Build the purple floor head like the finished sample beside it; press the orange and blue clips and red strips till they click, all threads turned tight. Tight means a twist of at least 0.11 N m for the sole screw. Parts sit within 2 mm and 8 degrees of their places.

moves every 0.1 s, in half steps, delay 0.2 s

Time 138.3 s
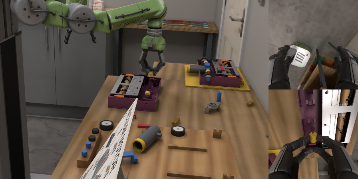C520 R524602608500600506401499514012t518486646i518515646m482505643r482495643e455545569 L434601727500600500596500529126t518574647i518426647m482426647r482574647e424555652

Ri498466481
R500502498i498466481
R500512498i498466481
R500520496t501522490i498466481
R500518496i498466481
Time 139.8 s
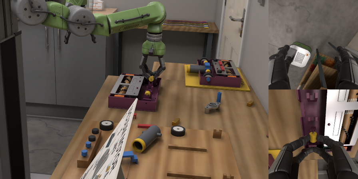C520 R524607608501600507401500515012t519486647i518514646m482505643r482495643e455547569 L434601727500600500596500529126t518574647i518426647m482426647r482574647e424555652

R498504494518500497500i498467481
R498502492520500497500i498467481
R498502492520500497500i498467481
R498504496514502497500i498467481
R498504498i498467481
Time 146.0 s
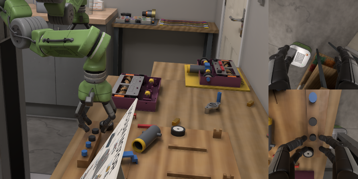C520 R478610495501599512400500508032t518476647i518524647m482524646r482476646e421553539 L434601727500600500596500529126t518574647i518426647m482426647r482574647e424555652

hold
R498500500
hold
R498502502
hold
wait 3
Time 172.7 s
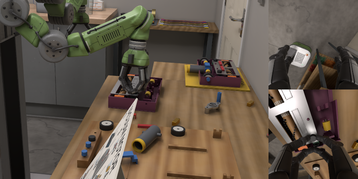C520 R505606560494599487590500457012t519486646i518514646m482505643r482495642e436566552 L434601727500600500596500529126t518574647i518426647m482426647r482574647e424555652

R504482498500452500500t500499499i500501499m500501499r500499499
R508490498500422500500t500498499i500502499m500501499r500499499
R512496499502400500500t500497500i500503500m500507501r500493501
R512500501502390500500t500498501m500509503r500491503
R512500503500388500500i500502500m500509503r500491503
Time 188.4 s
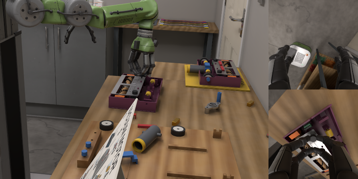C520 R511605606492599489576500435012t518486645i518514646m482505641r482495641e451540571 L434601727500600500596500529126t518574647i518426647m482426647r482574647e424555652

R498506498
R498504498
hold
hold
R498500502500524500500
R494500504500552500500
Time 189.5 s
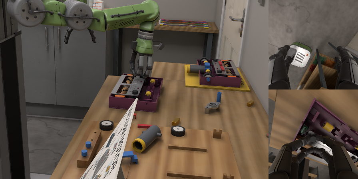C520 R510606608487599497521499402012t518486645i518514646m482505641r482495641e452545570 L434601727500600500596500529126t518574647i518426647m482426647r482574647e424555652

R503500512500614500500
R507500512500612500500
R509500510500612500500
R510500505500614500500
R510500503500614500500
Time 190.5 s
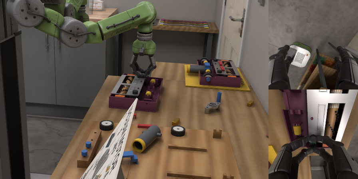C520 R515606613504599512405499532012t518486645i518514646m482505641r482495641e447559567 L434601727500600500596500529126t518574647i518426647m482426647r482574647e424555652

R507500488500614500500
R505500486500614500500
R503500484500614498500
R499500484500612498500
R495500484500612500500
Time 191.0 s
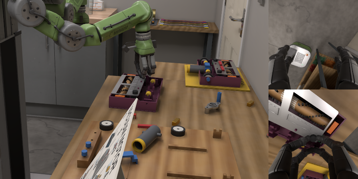C520 R518606610512599502482500598012t518486645i518514645m482505641r482495641e446561568 L434601727500600500596500529126t518574647i518426647m482426647r482574647e424555652

R493500484500614500500
R489500487500614500500
R487500489500614500500
R485500491500614500500
R484500493500612500500
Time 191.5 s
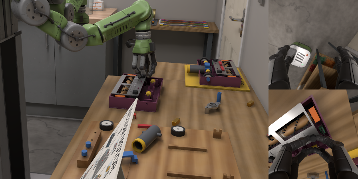C520 R517606606508599490577500564012t518486645i518514645m482505641r482495641e449561571 L434601727500600500596500529126t518574647i518426647m482426647r482574647e424555652

R484500495500604500500
R490500497500566500500
R494500498498524500500
hold
R498500498500500500500
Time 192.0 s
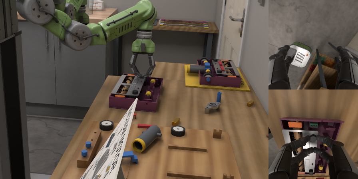C520 R514606605499599487599500488012t518486645i518514645m482505641r482495641e451561572 L434601727500600500596500529126t518574647i518426647m482426647r482574647e424555652

hold
hold
R498498496t500522489i500467481m500477486r500523486
R498494496500496500500t500508497i500487495m500491496r500508496
R502492496500476500500t500499500i500500501m500501500r500500501
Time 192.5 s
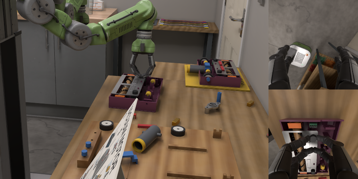C520 R513606605499599487599500487012t518486645i518514646m482505641r482495641e451561572 L434601727500600500596500529126t518574647i518426647m482426647r482574647e424555652

R506492498498450500500t500499500i500501500r500499500
R508494500498420500500t500499499i500501499m500501499r500499499
R510496501500398500500t500499499i500502499m500501499r500498499
R512498505500388500500m500502500
R510498507500386500500t500498500
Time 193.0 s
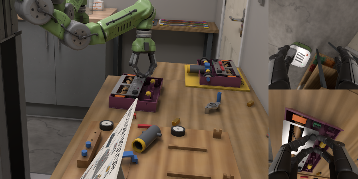C520 R516605605506599487591500541018t518483645i518517646m482507642r482492642e449561571 L434601727500600500596500529126t518574647i518426647m482426647r482574647e424555652

R507498510500386500500t500499500
R505498512500386500500i500501500m500501500r500498500
R503498514500386500500t500500501i500502501m500507503r500493503
R499500514500386500500t500499501m500509504r500491504
R495500512500386500500t500498501m500509503r500491504
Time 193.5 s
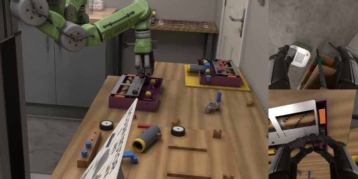C520 R518605609514599498508500600021t518481645i518519646m482510643r482490642e447561569 L434601727500600500596500529126t518574647i518426647m482426647r482574647e424555652

R493498510502386500500i500501500
R491498511502386500500m500503501
R488500509500386500500i500501500m500502501r500498501
R486498505500386500500m500502501
R484498503500386500500
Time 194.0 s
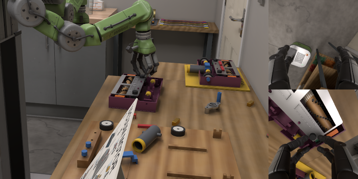C520 R516605613507599511417500555025t518480646i518520647m482519646r482481646e447560567 L434601727500600500596500529126t518574647i518426647m482426647r482574647e424555652

R482498501500384500500r500499500
R482498497500384500500m500501500
R484498493500386500500
R485500491500386500500
R487500489502386500500
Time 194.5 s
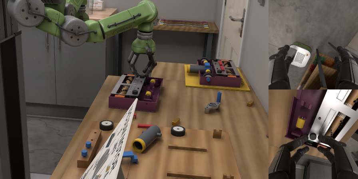C520 R512605613493599512411499454025t518479646i518521647m482521647r482479647e450555568 L434601727500600500596500529126t518574647i518426647m482426647r482574647e424555652

R489498487502386500500
R493498484500384500500
R495498484500384500500
R499498486500386500500
R501498484500386498500
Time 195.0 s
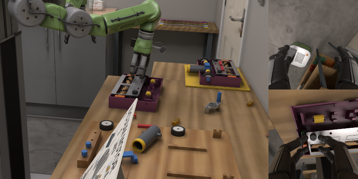C520 R510605609486599500498500400025t518479646i518521647m482521647r482479647e452547570 L434601727500600500596500529126t518574647i518426647m482426647r482574647e424555652

R505498486502386500500
R505500488500392500500
R504500492500432500500
R500500496500476500500
hold
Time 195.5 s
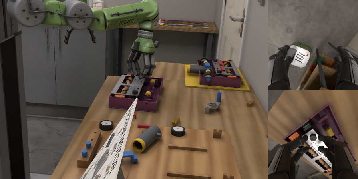C520 R511606606491599489579500438025t518479646i518521647m482521647r482479647e452542572 L434601727500600500596500529126t518574647i518426647m482426647r482574647e424555652

hold
R498500498t500502500i500497500m500497500r500503500
R498502498t500507500i500492500m500492500r500508500
Rt500503500i500496499m500496499r500504499
R498500498500504500500t500513495i500481492m500481492r500519492
R496500500500524500500t500522489i500467481m500468482r500532482
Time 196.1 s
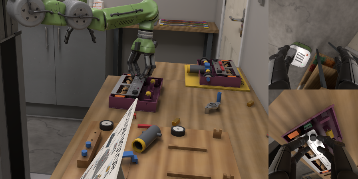C520 R512606606491599489579500439017t518484646i518517647m482516646r482484647e452542572 L434601727500600500596500529126t518574647i518426647m482426647r482574647e424555652

R494498504500548500500t500530482i500457471m500461473r500539473e504492500
R492498508500578500500t500529483i500459472m500470479r500530479
R493498510502602498500t500530483i500458472m500469479r500531479
R495496512500612498500
R497496514500614500500
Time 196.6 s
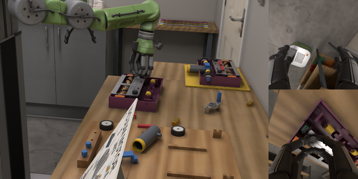C520 R510606608487599495536500407013t518486645i518515645m482505641r482495641e452544571 L434601727500600500596500529126t518574647i518426647m482426647r482574647e424555652

R501496514500616500500
R503496514500616500500
R505496512500614498500
R507496510500614498500
R510496507500614498500
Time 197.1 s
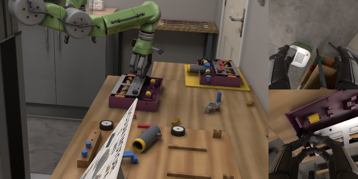C520 R511606612489599508436499424013t518486645i518515645m482505642r482495642e451551569 L434601727500600500596500529126t518574647i518426647m482426647r482574647e424555652

R512496505500614500500
R512496501500614500500
R512496497500616498500
R512496495500616498500
R512496491500616500500
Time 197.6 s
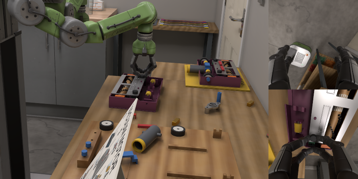C520 R515606613503599513402500519013t518486645i518515645m482505642r482495642e447558567 L434601727500600500596500529126t518574647i518426647m482426647r482574647e424555652

R509496489500614500500
R507496488500614500500
R505496486500616500500
R503496484500616500500
R499496484500614500500
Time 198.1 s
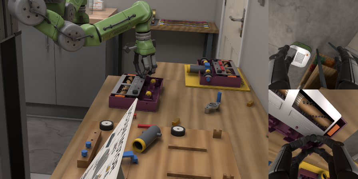C520 R518606611513599504470500595013t518486645i518515645m482505642r482495642e446561568 L434601727500600500596500529126t518574647i518426647m482426647r482574647e424555652

R495496484500614500500
R491496484500616500500
R489496487500616500500
R487496489500614500500
R485496491500614500500
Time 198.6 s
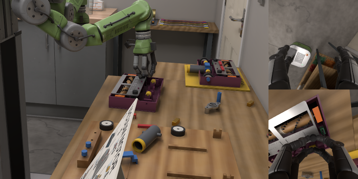C520 R517606606510599490569500572013t518486645i518515645m482505642r482495642e448561570 L434601727500600500596500529126t518574647i518426647m482426647r482574647e424555652

R484496493500614500500
R484496495500606500500
R488496497500566500500
R494496498502524500500
R498496498502504500500
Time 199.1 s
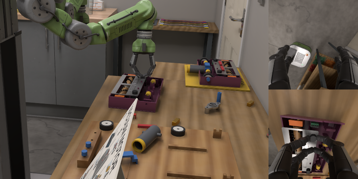C520 R514606605499599486599500489013t518486645i518515645m482505642r482495642e451560572 L434601727500600500596500529126t518574647i518426647m482426647r482574647e424555652

hold
R498496500
hold
Rt500516493i500476489m500483491r500517491
R498492498t500499500i500499500m500499500r500501500
R500492498500488500500i500501500m500501500r500499500
R502492498500464500500t500499500i500501500m500501500r500499500
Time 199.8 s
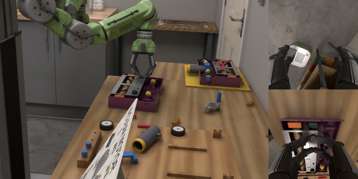C520 R514606605498599486599500487014t518485646i518515646m482506642r482495643e451560572 L434601727500600500596500529126t518574647i518426647m482426647r482574647e424555652

R506496500500436500500t500499499i500501499m500501499r500499499
R510498501500408500500t500498499i500502499m500502499r500498499
R510500503500392500500i500502500
R510500505500386500500m500502500r500498500
R508500508500386500500t500499501i500502501m500508503r500492503
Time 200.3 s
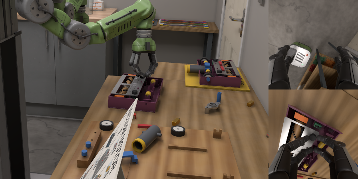C520 R516605606507599488586500551020t518482645i518518645m482508642r482492642e449560571 L434601727500600500596500529126t518574647i518426647m482426647r482574647e424555652

R507500510500386500500t500498502m500509504r500490504
R503500512500386500500i500502501m500509504r500491504
R501498514500386500500m500506502r500494502
R497498514500386500500m500504501
R493498512500386500500r500498500
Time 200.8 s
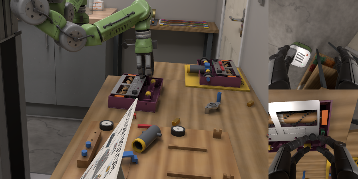C520 R518605609514599500497500600024t518480647i518520647m482518646r482482646e447561569 L434601727500600500596500529126t518574647i518426647m482426647r482574647e424555652

R490500509500386500500
R490498509500386500500r500499500
R486498509500386500500
R484498505500386500500
R484498501500384500500
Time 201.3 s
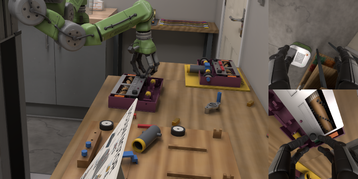C520 R516605613506599512411500546025t518479647i518520647m482520646r482480646e447560567 L434601727500600500596500529126t518574647i518426647m482426647r482574647e424555652

R484498499500386500500
R484498495502386500500
R484500493500386500500
R485500491500384500500
R487498489500384500500
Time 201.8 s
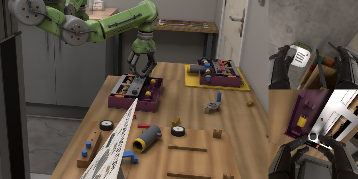C520 R512606613492599511417500445025t518479647i518520647m482520646r482479646e450554568 L434601727500600500596500529126t518574647i518426647m482426647r482574647e424555652

R491498484500386500500
R493498484500386500500
R497498484500384500500
R499498484500384500500
R503498484500386500500
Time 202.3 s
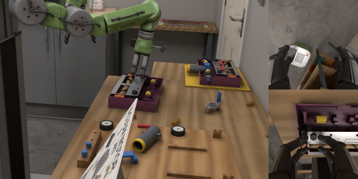C520 R510605609486599498509500400025t518479647i518520647m482520646r482479646e452547570 L434601727500600500596500529126t518574647i518426647m482426647r482574647e424555652

R505500486500386500500
R505502490500410500500
R502500494500456500500
hold
hold
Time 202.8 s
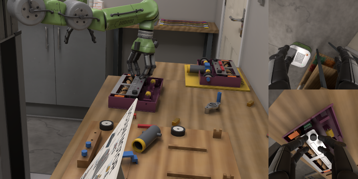C520 R512606606491599489579500439025t518479647i518520647m482520646r482479646e452543572 L434601727500600500596500529126t518574647i518426647m482426647r482574647e424555652

hold
R500500498t500505500i500495500m500495500r500505500
R500502498m500490500r500510500
Rt500505500i500494500m500495500
R498500498500504500500t500505500i500494500m500495500r500505500
R496500500500524500500t500506497i500491496m500493497r500507497
R494500502500550500500t500518491i500473486m500475487r500522488
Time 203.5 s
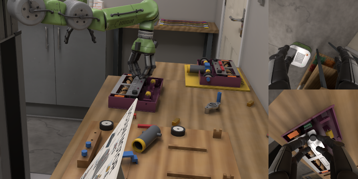C520 R512606606491599489579500439017t518483647i518517647m482514647r482488646e452543572 L434601727500600500596500529126t518574647i518426647m482426647r482574647e424555652

R492500506500580500500t500528484i500460474m500464476r500535477
R493500510500602500500t500524487i500466480m500475484r500525484
R493498512500612500500t500519491i500472486m500482490r500518490
R495498514500614498500t501522489i500468483m500478487r500522487
R499498514500614498500t501525487i500464479m500474484r500526484
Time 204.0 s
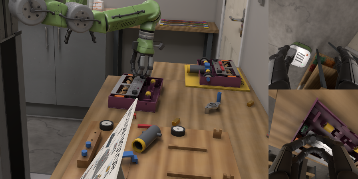C520 R511606608486599496526500403013t518486646i518515646m482505643r482495643e453547571 L434601727500600500596500529126t518574647i518426647m482426647r482574647e424555652

R503498514500614500500t500528485i500460475m500470480r500529480
R507498512502616500500t500530482i500457471m500467476r500533476
R509498510502616500500
R510498507500614500500
R512498505500614500500
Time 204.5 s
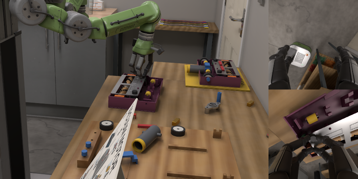C520 R512606612491599510428500431012t518486646i518514646m482504642r482495643e451555568 L434601727500600500596500529126t518574647i518426647m482426647r482574647e424555652

R512498501500614500500
R512498497500616500500
R512498495500616500500
R512498493500614498500
R509498489500614498500
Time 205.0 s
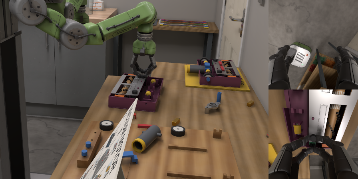C520 R516606613504599513405500530012t518486646i518514646m482505642r482495643e448560567 L434601727500600500596500529126t518574647i518426647m482426647r482574647e424555652

R509498485500616500500
R505498486500616500500
R503498484500616500500
R499498484500614500500
R495498482500614500500
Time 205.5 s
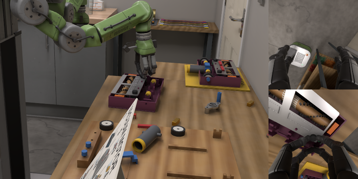C520 R519606610513599503480500598012t518486646i518514646m482505642r482495643e447562569 L434601727500600500596500529126t518574647i518426647m482426647r482574647e424555652

R491498484500614500500
R489498487498616500500
R487498489498614500500
R485498491500614500500
R484498493500614500500
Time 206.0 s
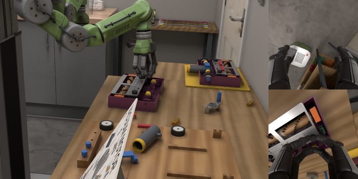C520 R517606606509599489576500565012t518486646i518514646m482505642r482495643e449561571 L434601727500600500596500529126t518574647i518426647m482426647r482574647e424555652

R484498495500606500500
R488498499500568500500
R494498498t500528484i500460474m500470479r500530479
R496498498500504500500t500525487i500464478m500474483r500526483
R498498498t500519491i500472485m500481489r500519489
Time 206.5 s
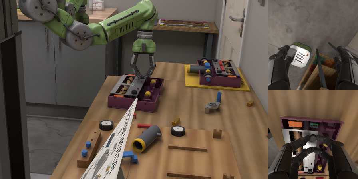C520 R514606605498599487599500487012t518486646i518514646m482505642r482495643e452561572 L434601727500600500596500529126t518574647i518426647m482426647r482574647e424555652

Rt500514494i500479490m500488494r500512494
Rt500510496i500484494m500491496r500509496
R498496498t500504498i500494498m500496498r500504498
R498492498500496500500t500500499i500499500m500499500r500501500
R502486498500478500500t500500499i500501500m500500499r500500499
R504482500500454500500t500499499i500501499m500501499r500499499
